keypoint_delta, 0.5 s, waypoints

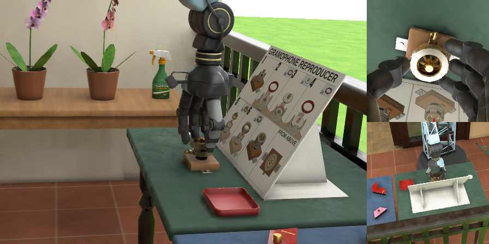R 67 384 1281, 0 100 -1, -38 1 92, 53, tips 0 -37 176, 30 29 177, 0 39 179, -30 29 177. Camera 453, 1 26 96, 100 -5 0

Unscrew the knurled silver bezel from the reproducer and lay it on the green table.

R501500502529501557471500444t500510498i500501500m500490498r500501500
